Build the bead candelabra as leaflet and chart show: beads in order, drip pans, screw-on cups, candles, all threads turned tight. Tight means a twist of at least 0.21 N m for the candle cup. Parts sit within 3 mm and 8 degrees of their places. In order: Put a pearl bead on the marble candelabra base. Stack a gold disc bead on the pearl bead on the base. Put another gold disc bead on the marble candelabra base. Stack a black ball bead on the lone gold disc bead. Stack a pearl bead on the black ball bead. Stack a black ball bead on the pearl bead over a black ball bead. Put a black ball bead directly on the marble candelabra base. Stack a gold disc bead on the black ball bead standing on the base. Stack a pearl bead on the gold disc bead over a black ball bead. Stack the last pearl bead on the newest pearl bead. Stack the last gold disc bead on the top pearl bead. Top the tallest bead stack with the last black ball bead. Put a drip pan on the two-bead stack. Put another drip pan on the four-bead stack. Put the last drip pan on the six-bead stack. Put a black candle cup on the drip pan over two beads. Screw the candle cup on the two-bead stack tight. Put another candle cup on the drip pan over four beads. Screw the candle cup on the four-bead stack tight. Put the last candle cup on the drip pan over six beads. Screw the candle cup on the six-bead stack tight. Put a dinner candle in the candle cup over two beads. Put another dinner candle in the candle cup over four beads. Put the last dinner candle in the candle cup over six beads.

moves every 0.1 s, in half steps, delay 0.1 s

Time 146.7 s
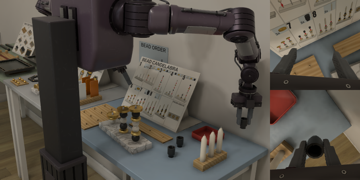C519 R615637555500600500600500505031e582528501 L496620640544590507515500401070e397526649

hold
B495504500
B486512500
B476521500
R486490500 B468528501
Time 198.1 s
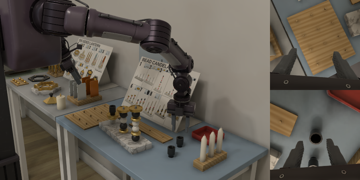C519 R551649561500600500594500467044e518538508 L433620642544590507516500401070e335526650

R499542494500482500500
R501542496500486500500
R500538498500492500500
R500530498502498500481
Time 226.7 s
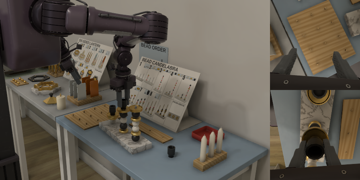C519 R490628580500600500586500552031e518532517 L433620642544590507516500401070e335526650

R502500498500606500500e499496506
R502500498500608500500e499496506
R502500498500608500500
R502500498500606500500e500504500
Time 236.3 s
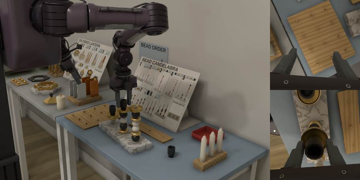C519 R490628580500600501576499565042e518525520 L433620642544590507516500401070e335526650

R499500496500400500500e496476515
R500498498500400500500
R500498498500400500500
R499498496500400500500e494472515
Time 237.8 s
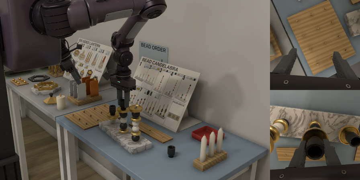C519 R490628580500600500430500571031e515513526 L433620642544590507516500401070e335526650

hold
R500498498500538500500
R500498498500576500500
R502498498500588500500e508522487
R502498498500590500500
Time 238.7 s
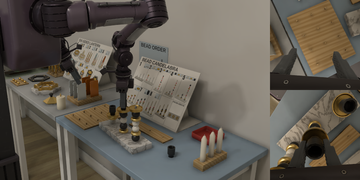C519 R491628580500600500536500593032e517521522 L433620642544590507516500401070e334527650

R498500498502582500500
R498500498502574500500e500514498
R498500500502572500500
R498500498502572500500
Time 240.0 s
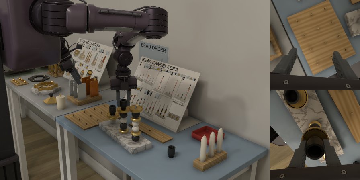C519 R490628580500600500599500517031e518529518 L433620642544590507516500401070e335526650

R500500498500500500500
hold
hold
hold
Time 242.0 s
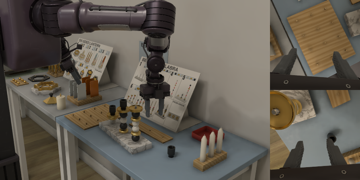C519 R526629546500600500594500535044e519523483 L433620642544590507516500401070e335526650

R551572475502492500500
R546562480502492500500
R538550483500494498500
R527536488500496498500
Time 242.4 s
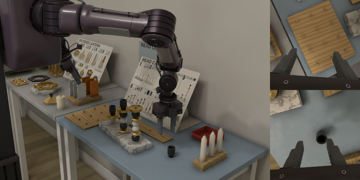C519 R538646541500600500591500541044e519529486 L433620641544590507516500401070e335526650

R515524492
R507510495
hold
hold
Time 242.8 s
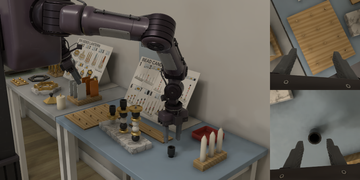C519 R540649540500600500591500542044e519531487 L433620641544590507516500401070e335526650

hold
hold
hold
R498498500
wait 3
R498506498500490500500
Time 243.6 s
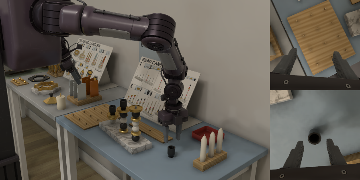C519 R540649540500600500591500541044e519531487 L433620641544590507516500401070e335526650

R498516498500480500500
R498524496500472500500
R498526496502468500500
R498530496502472500500
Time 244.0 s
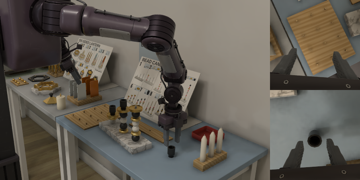C519 R540654540500600500581500559044e519532489 L433620642544590507516500401070e335526650

R498534496500480500500
R498534498500488500500
R498528500500496500481
R500516498
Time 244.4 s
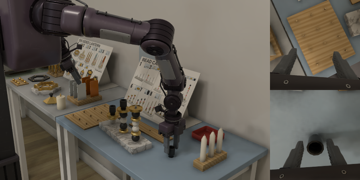C519 R540661540500600500575500567044e519537493 L433620642544590507516500401070e335526650

R500508498
hold
hold
R498498498
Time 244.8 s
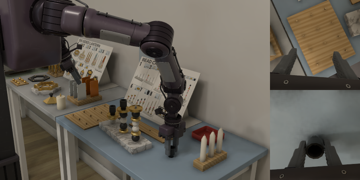C519 R540663540500600500575500567031e519537493 L433620641544590507516500401070e335526650

hold
hold
R498498498500500500492
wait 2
R498472500500498500500
R496444501500496500500
R492434503500484500500e500476466
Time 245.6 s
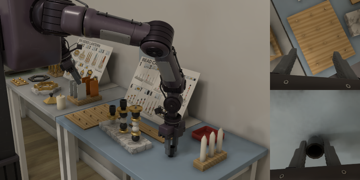C519 R540658540500600500574500567031e519534491 L433620642544590507516500401070e335526650

R484436504500470500500e498482468
R483446506500466500500e500478484
R481460509500466500500e502480498
R481466509500466500500e502482500
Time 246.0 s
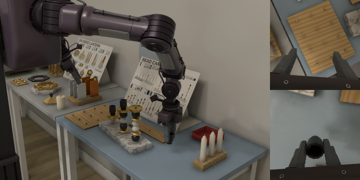C519 R537646541500600500558500582031e519529485 L433620641544590507516500401070e335525650

R481466510500464500500e502480500
R481466509500464500500e502480504
R481466507500466500500
R481466507500466500500
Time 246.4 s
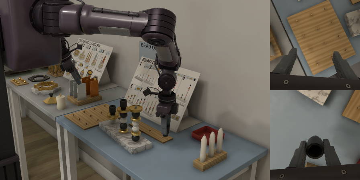C519 R533638544500600501533499594031e519525484 L433620642544590507516500401070e335526650

R483466506500464500500
R483466508500466502500
R481468509500466502500
R479468509500464500500
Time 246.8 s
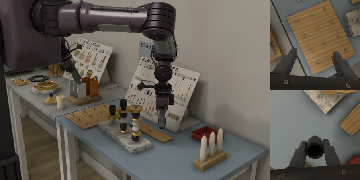C519 R529631546500600501507499600031e519521483 L433620641544590507516500401070e335526650

R479468507500466500500
R479468509500466500500
R477470509500464500500
R477470511500464500500e502478512
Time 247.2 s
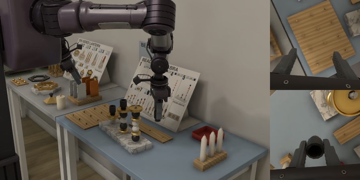C519 R525624548500600500479500598031e519518483 L433620641544590507516500401070e335526650

R477472511500466500500
R475472511500466500500
R475472511500466500500
R475472511500464500500
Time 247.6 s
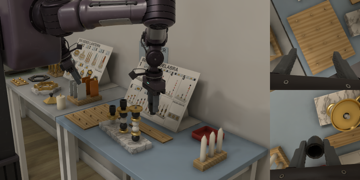C519 R520618551500600500454500589031e519514485 L433620642544590507516500401070e335525650

R475474509500464500500
R473476510500466500500
R473476512500466500500
R474476514500466500500
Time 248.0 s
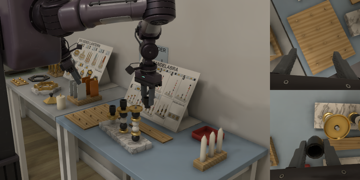C519 R514613554500600500431500573031e519511487 L433620642544590507516500401070e335525650

R472476514500466502500
R471476512500466500500e498478518
R471478512500466500500
R475482511500470500500
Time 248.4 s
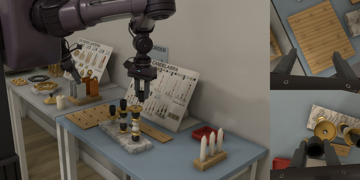C519 R508607558500600500413500549031e519507491 L433620642544590507516500401070e335526650

R479486509500476500500
R485490506500482500500
R488492504500488500500
R494494499500494500500
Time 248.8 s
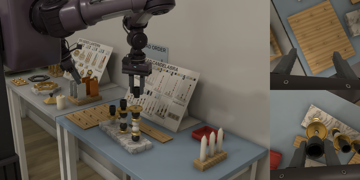C519 R504605560500600500406500535031e518506494 L433620642544590507516500401070e335526650

hold
hold
R500500498
hold
R500508498
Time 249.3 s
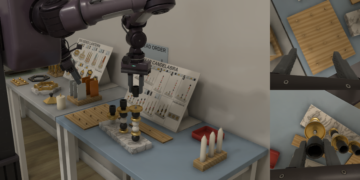C519 R504605560500600500406500535031e518505494 L433620642544590507516500401070e335526650

R499524496
R498534496
R498536496502500500500
R499532496
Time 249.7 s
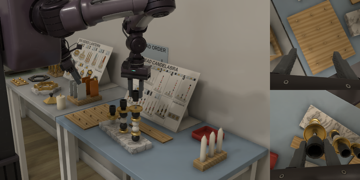C519 R504611559500600500406500535031e519509495 L433620642544590507516500401070e335526650

R499524496
R498518496
R498516498
R500510498
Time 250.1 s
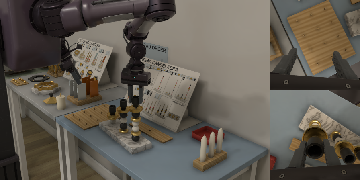C519 R504616559500600500406500535031e520511496 L433620642544590507516500401070e335526650

hold
hold
hold
R498506498500542500490
R498506498500584500500e502512500
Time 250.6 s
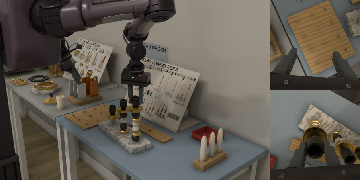C519 R504616559500600500408500539031e520512496 L433620642544590507516500401070e335526650

R500506498500598500500
R500506498500600500500
R500506498502602500500
R500506498500602500500e502512500
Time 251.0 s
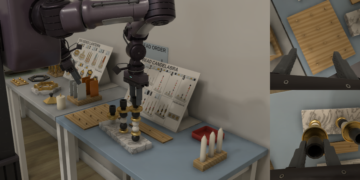C519 R504616559500600500459500591031e520516494 L433620642544590507516500401070e335526650

R498506498500600500500
R498506498500600500500
R500506498500600500500
R500506498500602500500e500514500
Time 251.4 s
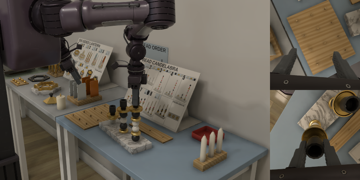C519 R504616559500600500533500594031e520518494 L433620641544590507516500401070e335526650

R500506498500602500500
R500506498500600500500
R500506498500600500500
R500506498500600500500e502512502
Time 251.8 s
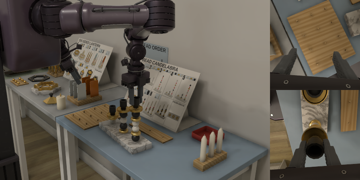C519 R504616559500600500589500545031e520521493 L433620642544590507516500401070e335526650

R500506498500602498500
R500506498500602498500
R500506498500600500500e501498508
R500506498500600500500e501490510
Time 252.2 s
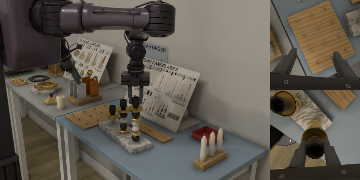C519 R504616559500600500595500470031e520522493 L433620641544590507516500401070e335525650

R500506498500600500500
R500506498500594500511
R500506498500562500500
R500506498500526500500
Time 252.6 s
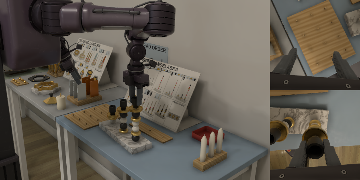C519 R504616559500600500554500416031e520523492 L433620642544590507516500401070e335525650

R500506498500508500500
hold
hold
hold
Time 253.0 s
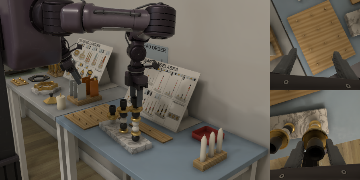C519 R504617559500600500548500412042e520524492 L433620642544590507516500401070e335525650

hold
R500498498
hold
hold
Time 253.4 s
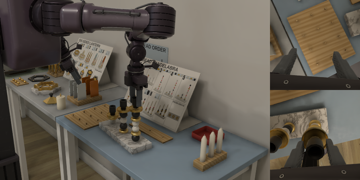C519 R504617559500600500548500412042e520524492 L433620642544590507516500401070e335525650

hold
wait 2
R498500496
hold
R499500496
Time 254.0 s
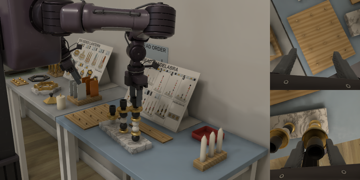C519 R504617559500600500548500412042e520524492 L433620642544590507516500401070e335525650

hold
hold
R500500498500456500500e501490510
R500500498500410500500
R498498498500396500500
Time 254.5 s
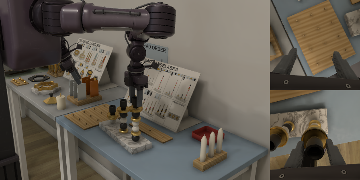C519 R504618559500600499568500426042e520522493 L433620642544590507516500401070e335526650

R498498498500394500500e501486508
R500498498500394500500
R500498498502394500500
R499500496500394500500e501484504
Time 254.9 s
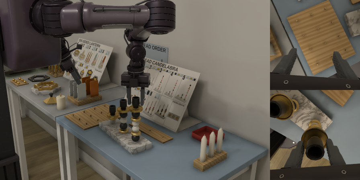C519 R504617559500600500600500499042e520520493 L433620642544590507516500401070e335526650

R499500496500396500500
R498498498500394500500
R498498498500394500500e499486510
R500498498500394500500
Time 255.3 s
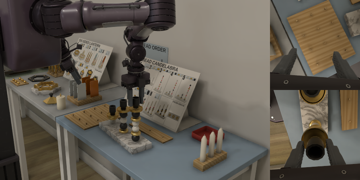C519 R504617559500600500569500572042e520516495 L433620642544590507516500401070e335526650

R500500498500394500500e499482510
R498500498500394500500
R500498498502394500500
R499500496500394500500e499484506
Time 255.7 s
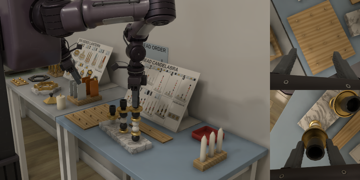C519 R504617559500600500484500599042e520513496 L433620642544590507516500401070e335526650

R500498498500394500500
R500498498500394500500e500502502
R500500498500394500500
R499500496500394500500
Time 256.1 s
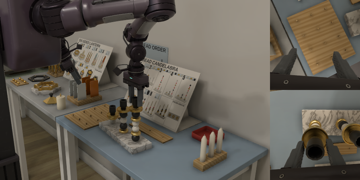C519 R504617559500600500423500564042e520512496 L433620642544590507516500401070e335526650

R498498498500394500500e501502504
R498498498500396500500
R499500496500396500500
R500498498500394502500e500504502
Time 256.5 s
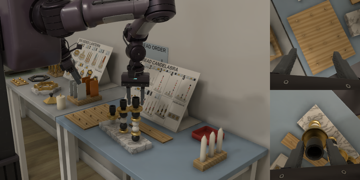C519 R504617559500600500401500488042e520511497 L433620642544590507516500401070e335526650

R500498498500394502500
R499500496500394500500
R500500498500394500500e501504504
R498498498500394500500
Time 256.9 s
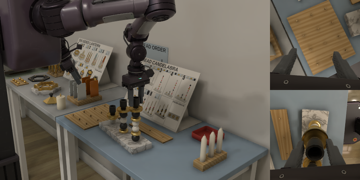C519 R504617559500600500441500419042e520511497 L433620642544590507516500401070e335526650

R499498496500402500482
R500498498500436500500
R498500498500474500500
hold
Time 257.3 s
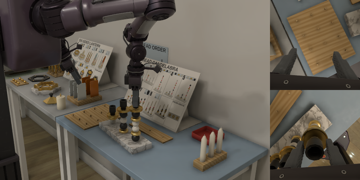C519 R504617559500600499496499400042e519510498 L433620642544590507516500401070e335526650

R500500498500498500500
hold
hold
hold
